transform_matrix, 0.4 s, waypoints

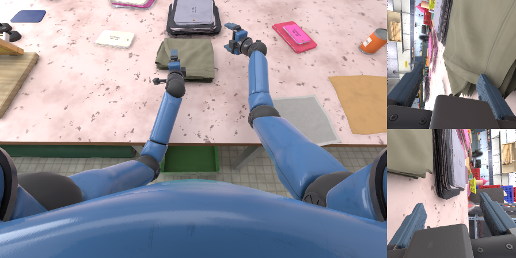R 869 -174 124, 86 43 -27, 24 12 96, 90. L 715 86 96, 96 7 -27, -27 -3 -96, 90. Base. Head 0 64. Camera 91 0 646, 44 0 -90, 0 -100 0
right matrix: -0.447 0.240 0.862 0.869 0.894 0.121 0.431 -0.174 -0.001 0.963 -0.268 0.124; gripper: 0.090
left matrix: 0.078 -0.266 0.961 0.715 -0.997 -0.029 0.073 0.086 0.008 -0.964 -0.268 0.096; gripper: 0.090
base: 0.000 0.000 0.000
head: 0.000 1.121

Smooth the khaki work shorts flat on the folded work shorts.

right matrix: -0.447 0.240 0.862 0.869 0.894 0.121 0.431 -0.174 -0.001 0.963 -0.269 0.124
left matrix: 0.029 -0.275 0.961 0.721 -1.000 -0.015 0.026 0.105 0.007 -0.961 -0.276 0.131
